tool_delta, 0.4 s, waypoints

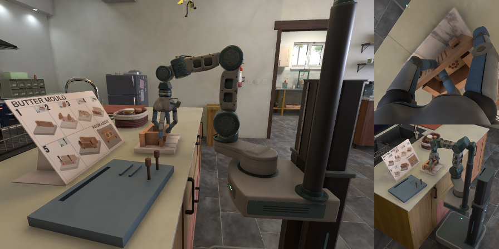R -106 243 877, -3 100 0, -100 -3 6, 7, tips 0 -11 156, 107 0 151, 0 15 157, -106 0 151. Base. Camera 323, 0 24 97, 100 0 0

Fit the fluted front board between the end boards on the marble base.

R501509500499500500493t500518489i493500504m500470479r507500504 B500500500
